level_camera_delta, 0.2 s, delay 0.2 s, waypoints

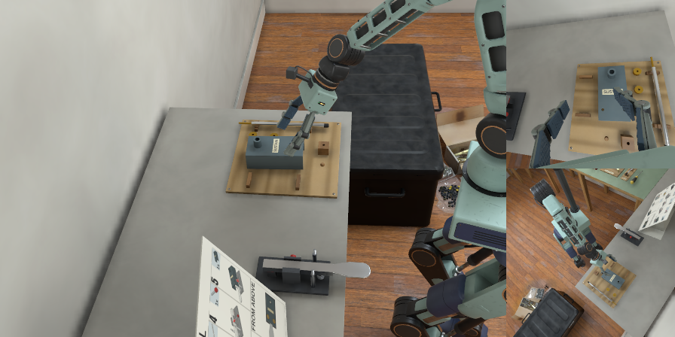R 3 998 1107, -53 84 -9, -13 2 99, 98. Base. Camera 1957, -6 71 71, 100 9 0

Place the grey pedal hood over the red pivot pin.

R493531552504527503500 B500500500
